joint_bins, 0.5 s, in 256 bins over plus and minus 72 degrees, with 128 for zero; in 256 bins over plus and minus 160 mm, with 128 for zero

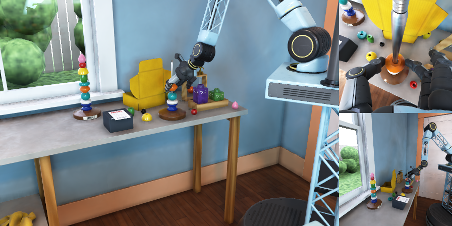R joints 17 38 26 134 38 -42 62, 696 -2 167, 67 -18 -72, -26 -97 0, 49, tips 0 -38 176, 30 95 177, 0 34 178, -30 103 174. Torso joints 566. Camera -100 1554 666, 44 -83 -35, -89 -46 -1

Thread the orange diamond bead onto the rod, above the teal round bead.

128 130 128 128 126 126 129 57 128 125 128 128 128 128 128 131 129 128 127 129 128
